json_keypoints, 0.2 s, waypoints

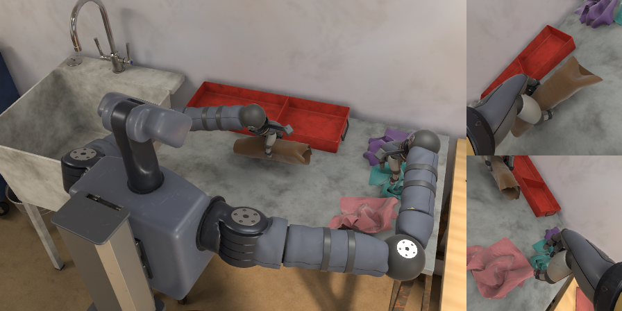R 560 -421 141, 0 0 -100, 77 64 0, 32, tips 15 15 124, 15 79 125, 6 44 74, -10 40 66, -21 39 60. L 558 -60 90, -5 0 -100, -100 -1 5, 30, tips 16 -24 124, 20 -71 125, 4 -68 124, -12 -73 121, -28 -77 109. Base. Camera -472 -558 1141, 62 39 -68, 48 -87 -6
{"right": {"points": [560.0, -420.7, 261.2, 540.0, -437.8, 141.3, 579.8, -404.4, 141.1], "thumb": [14.7, 14.8, 124.2], "index": [15.2, 79.5, 125.2], "middle": [5.7, 43.9, 73.8], "ring": [-9.7, 40.3, 66.3], "little": [-21.0, 38.9, 59.6]}, "left": {"points": [564.1, -60.1, 209.5, 533.0, -60.6, 90.9, 583.2, -60.0, 88.4], "thumb": [15.6, -24.4, 124.0], "index": [20.4, -71.0, 124.7], "middle": [3.8, -68.3, 124.4], "ring": [-12.3, -73.0, 121.2], "little": [-27.7, -77.4, 108.8]}, "base": [0.0, 0.0, 0.000]}

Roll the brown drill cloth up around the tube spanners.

{"right": {"points": [559.8, -420.1, 261.9, 539.8, -437.3, 142.0, 579.7, -403.8, 141.8], "thumb": [14.8, 15.3, 124.3], "index": [15.2, 79.0, 125.2], "middle": [5.7, 43.8, 73.8], "ring": [-9.9, 40.4, 65.7], "little": [-20.7, 38.8, 59.6]}, "left": {"points": [561.6, -40.3, 212.1, 537.7, -39.2, 93.2, 573.4, -40.9, 91.4], "thumb": [16.6, -45.9, 117.6], "index": [20.2, -59.1, 122.6], "middle": [3.9, -65.2, 123.4], "ring": [-12.2, -71.3, 120.8], "little": [-27.7, -74.4, 108.9]}, "base": [-0.1, 0.0, 0.000]}
